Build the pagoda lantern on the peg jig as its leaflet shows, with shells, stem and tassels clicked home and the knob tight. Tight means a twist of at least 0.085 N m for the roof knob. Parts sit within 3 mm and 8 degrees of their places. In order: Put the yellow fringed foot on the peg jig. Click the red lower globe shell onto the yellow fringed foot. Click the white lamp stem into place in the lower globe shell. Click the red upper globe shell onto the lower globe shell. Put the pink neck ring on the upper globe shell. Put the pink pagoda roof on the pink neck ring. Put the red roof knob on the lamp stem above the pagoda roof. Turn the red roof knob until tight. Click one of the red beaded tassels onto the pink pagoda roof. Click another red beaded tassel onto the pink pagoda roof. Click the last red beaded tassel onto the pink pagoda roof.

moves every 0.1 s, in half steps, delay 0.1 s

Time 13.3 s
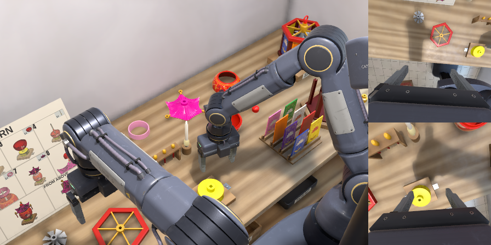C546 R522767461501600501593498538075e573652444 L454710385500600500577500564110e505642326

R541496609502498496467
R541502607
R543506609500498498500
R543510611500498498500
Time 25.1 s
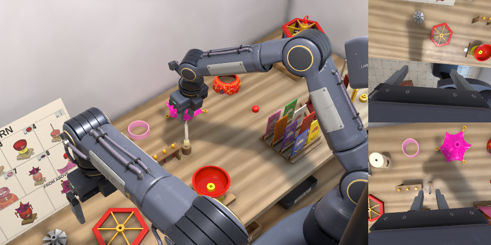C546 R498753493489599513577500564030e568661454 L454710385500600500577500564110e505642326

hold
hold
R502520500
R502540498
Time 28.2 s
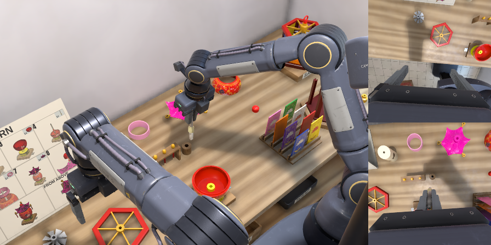C546 R502744481488598514577500564009e575653446 L454710385500600500577500564110e505642326

R541492400
R541496400
R538504401
R536512409
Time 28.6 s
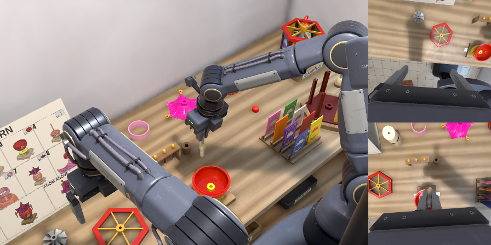C546 R510742460489598514577500564009e584645437 L454710385500600500577500564110e505642326

R525530438
R516546465
R507550487
R505542494
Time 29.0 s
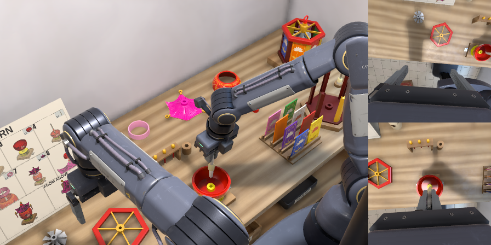C546 R515747447489598514577500564009e585643433 L454710385500600500577500564110e505642327

R502524498
R502508500
R502500500
hold
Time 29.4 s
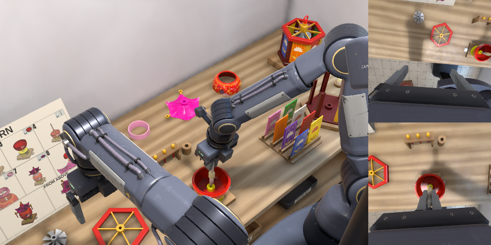C546 R515753446489598514577500564009e581645433 L454710385500600500577500564110e505642326

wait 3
R502500498500502500500
R502504498500504502500
R502508500500506502500
R502510500500506500500e493504507
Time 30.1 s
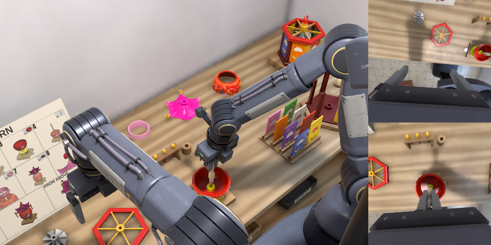C546 R515754446489598514578500562009e581645433 L454710385500600500577500564110e505642326

R502510498
R502510498
R502508498
R502508500
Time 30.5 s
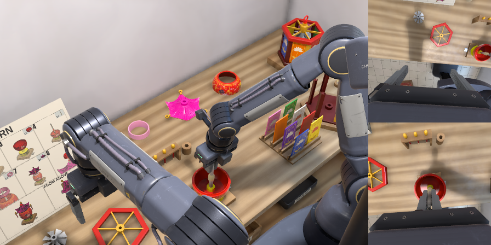C546 R515756446489598514580500561009e579645434 L454710385500600500577500564110e505642326

R502510500
R502510500
R502510498
R504510498
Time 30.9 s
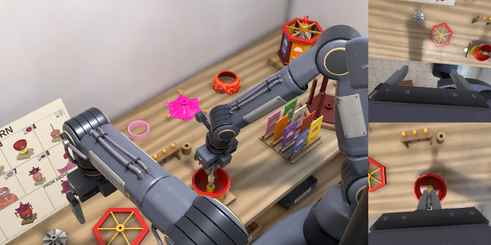C546 R515759446489598514580500561009e578646434 L454710385500600500577500564110e505642326

hold
R504504500
hold
hold
R502498500
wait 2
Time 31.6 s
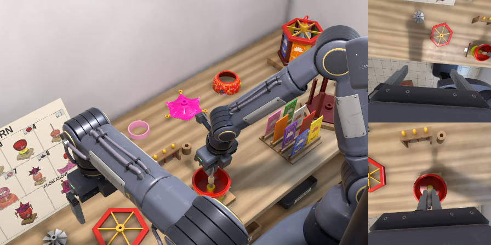C546 R515759446489598514580500561009e577646434 L454710385500600500577500564110e505642327

hold
R502500498500500500521
hold
hold
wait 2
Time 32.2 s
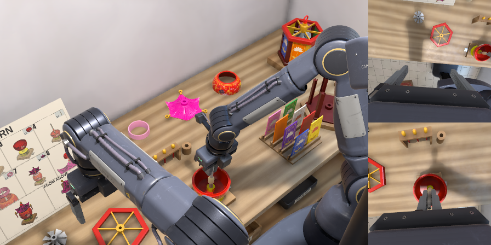C546 R515759446489598514580500561014e577646434 L454710385500600500577500564110e505642326

hold
R502496500
R502480500
R502458500
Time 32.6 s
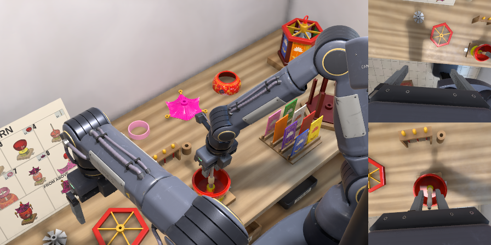C546 R515759446490598514580500561030e577646434 L454710385500600500577500564110e505642326

R501440510502502502500
R499432528504504504540
R496446558506508505540
R495472588506510505540
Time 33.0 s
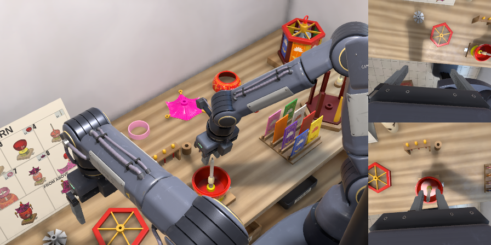C546 R515747450488598516581501559030e584644434 L454710385500600500577500564110e505642326

R493496606508512505540
R491510610508512505540
R492518612510512505540
R493522608510510505540
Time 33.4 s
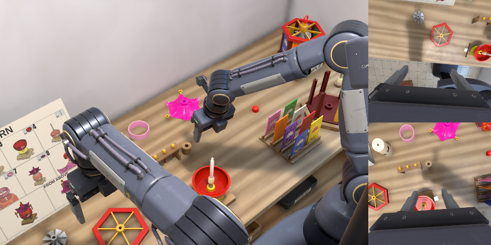C546 R513747472486597521585500552068e584646439 L454710385500600500577500564110e505642327

R497524608510510505535
R498526610510510505500
R505526609510512505500
R509524608510512505500
